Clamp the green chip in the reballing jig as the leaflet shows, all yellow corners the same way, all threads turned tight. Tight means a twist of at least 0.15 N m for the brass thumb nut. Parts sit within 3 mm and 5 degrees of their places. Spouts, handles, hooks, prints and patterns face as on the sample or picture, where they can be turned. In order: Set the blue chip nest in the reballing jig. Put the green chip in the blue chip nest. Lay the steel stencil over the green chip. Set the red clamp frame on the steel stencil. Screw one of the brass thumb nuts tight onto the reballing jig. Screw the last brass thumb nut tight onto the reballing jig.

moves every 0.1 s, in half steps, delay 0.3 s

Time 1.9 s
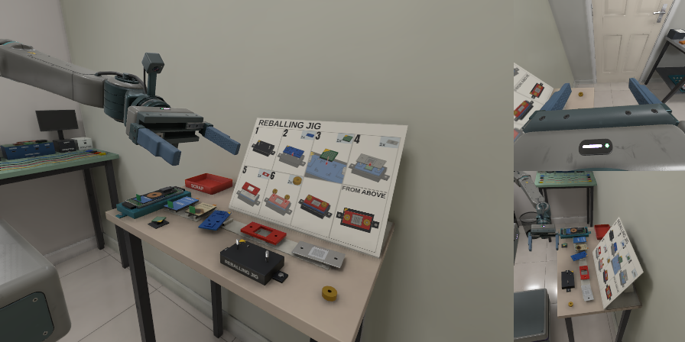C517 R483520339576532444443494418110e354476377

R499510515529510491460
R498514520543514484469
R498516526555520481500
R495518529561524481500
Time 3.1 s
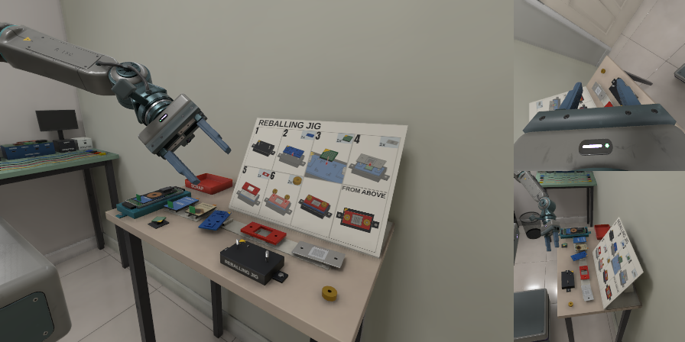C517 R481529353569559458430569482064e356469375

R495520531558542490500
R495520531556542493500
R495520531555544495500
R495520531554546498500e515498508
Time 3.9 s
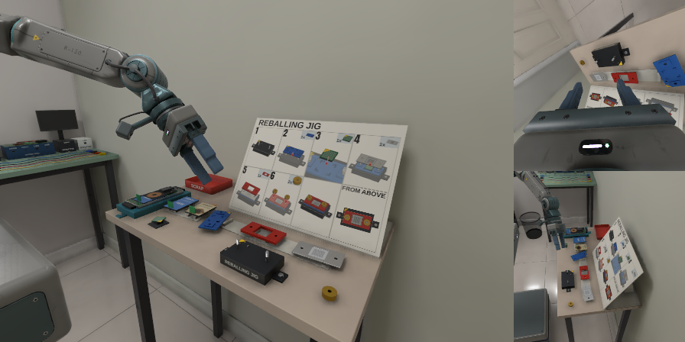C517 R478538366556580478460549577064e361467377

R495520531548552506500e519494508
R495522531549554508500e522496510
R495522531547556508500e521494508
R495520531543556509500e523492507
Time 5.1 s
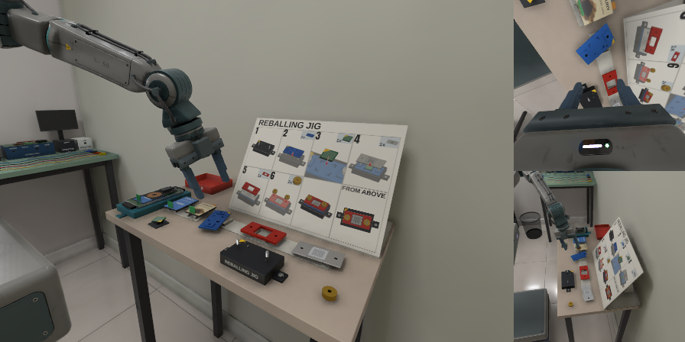C517 R475552387530595513573468560064e375463382

R493522532532560528500e537492505
R495520531529558531500e541490504
R496518527524552530500e541490504
R497518522521544525500
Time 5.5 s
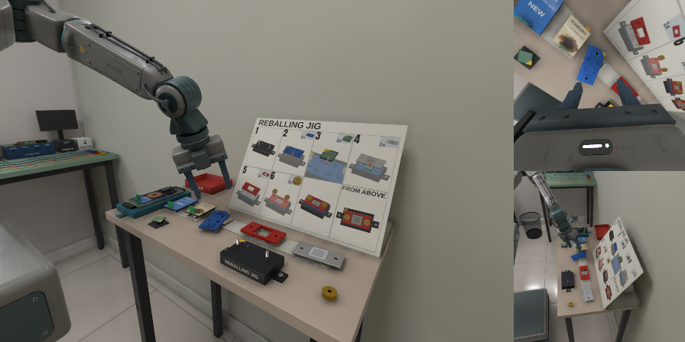C517 R473556394520595525596475515064e383460383

R497526516514530517500
R499534509507518510500
R499534504504508505500
R501528502
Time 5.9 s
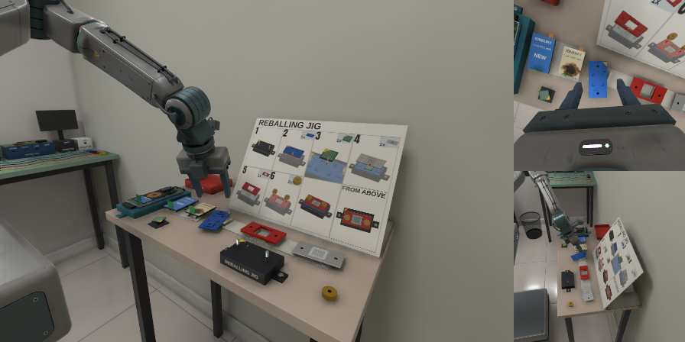C517 R472560399512593535597496477064e391458384

R500518500
R499510498e498514507
hold
R500500500
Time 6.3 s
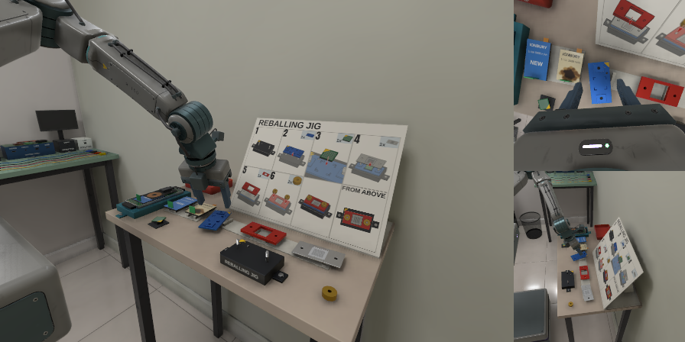C517 R472567400511592537596500472064e395462387

hold
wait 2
R503510501
R504520505
R504526507
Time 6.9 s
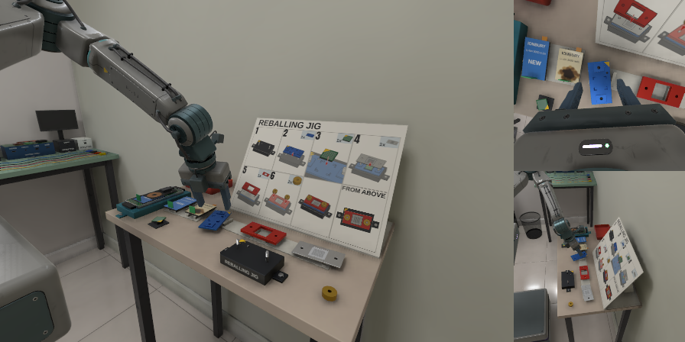C517 R472568400511592537596500472064e395464387

R502528508
R501526504
R501520502
R501514502503498501500
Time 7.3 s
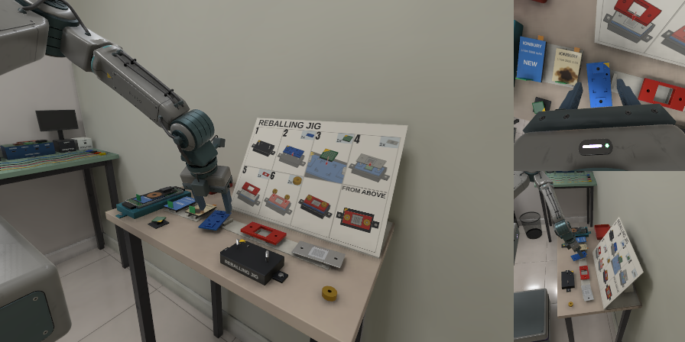C517 R473571401511592537596500472064e396466389

R500510500
R500506500500500500500
hold
R500502500
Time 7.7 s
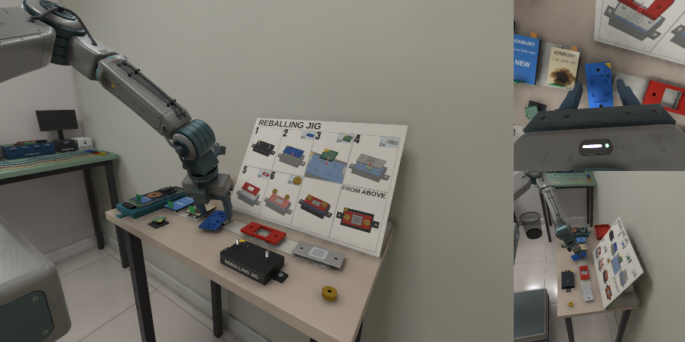C517 R473576402510592537596500473064e398470390

hold
R500500500500500500479
hold
hold
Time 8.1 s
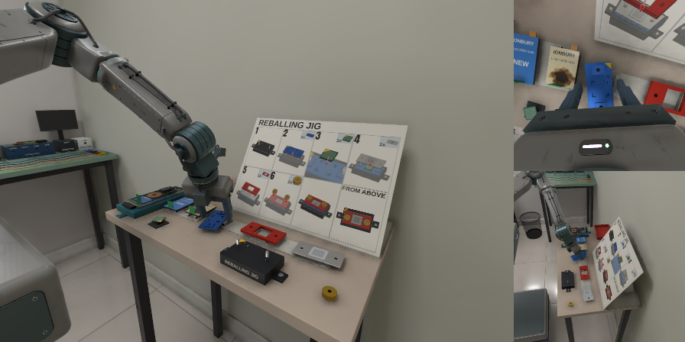C517 R473577402510592537596500473064e398470390

hold
hold
hold
R500486500e495498497
R501472497
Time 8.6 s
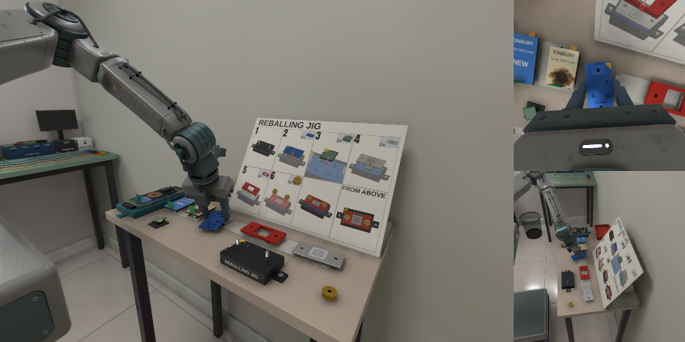C517 R473577402510592537596500473049e398470390

R503454495500496500500
R505444490500492500500
R513456475500480500500
R520478458500466500500e546496500
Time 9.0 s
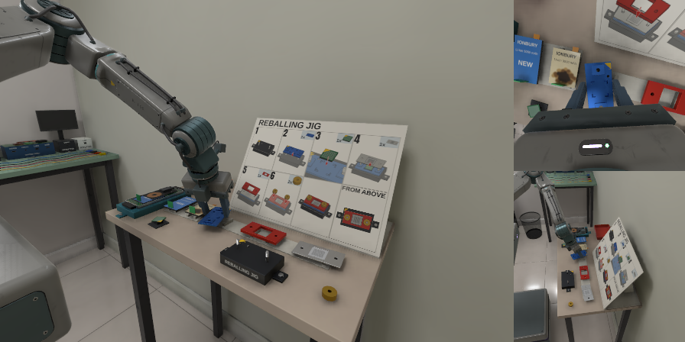C517 R473573401510592537596500473049e397469390

R533494439500450500500
R539498425501440502500
R542498420501434502500e608516497
R543500417500432500500e605524494
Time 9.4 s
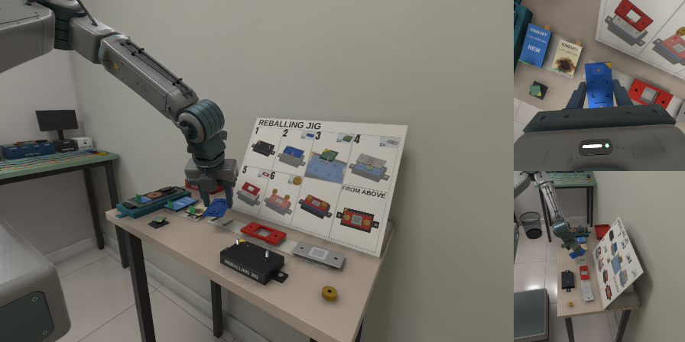C517 R476565395503592539600500492049e401463388

R541500418500432500500e601526489
R541500418500432500500e595522482
R540500422500436500500e582520480
R535500432500444500500e569518480
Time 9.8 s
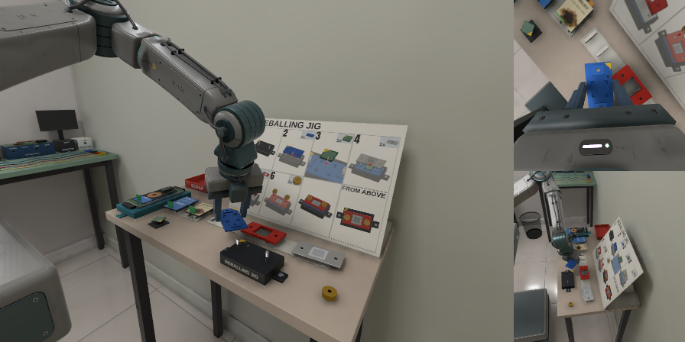C517 R486565378485592536592500540049e423466387

R526500450500458500500e548518487
R516504465500472500500
R507506483500486500500
R503506495
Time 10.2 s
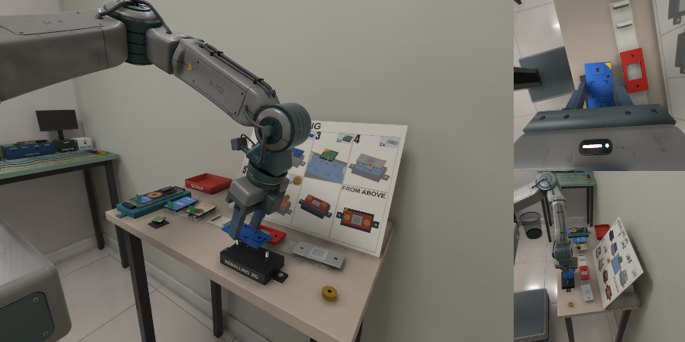C517 R494565362471592526566500575049e441470384

R500504500
hold
R500500500
hold
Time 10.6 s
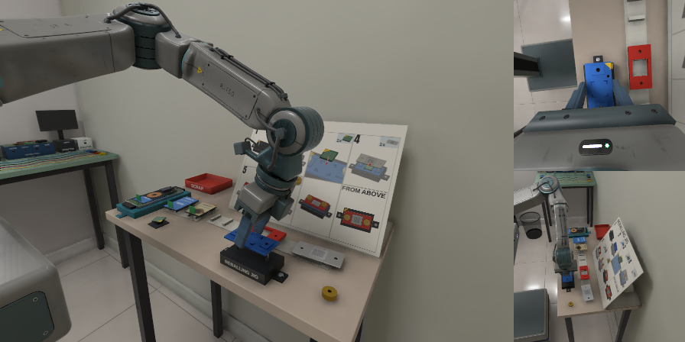C517 R496566359468592523559500581049e446473382

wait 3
R502504499499500498500
R502508499
R499508498
R501506497
R502504499
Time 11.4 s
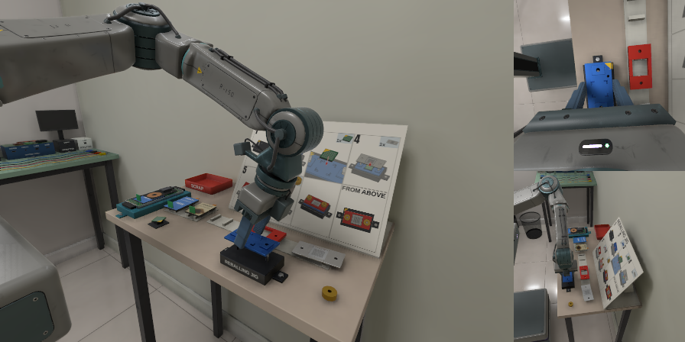C517 R496567359469592523559499581049e446473383

R501504502
R500506500
R500506500
hold
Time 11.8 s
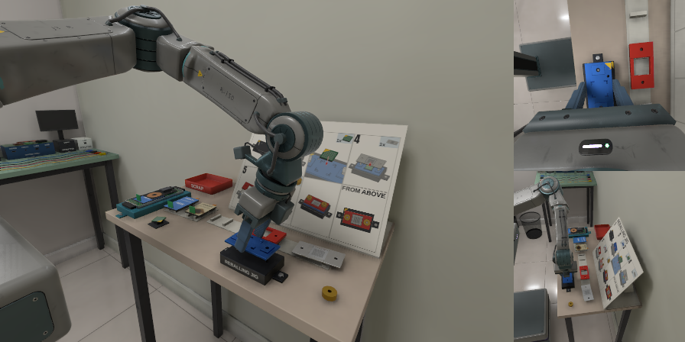C517 R496568359469592523559499581049e446474383

hold
hold
R500504500
R500508500
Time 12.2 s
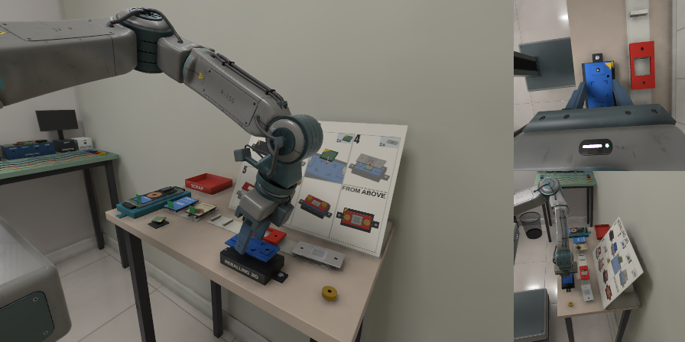C517 R496570359469592523559499581049e446474383

R500510500
R499508498
R499508498
R500506500
R500504500
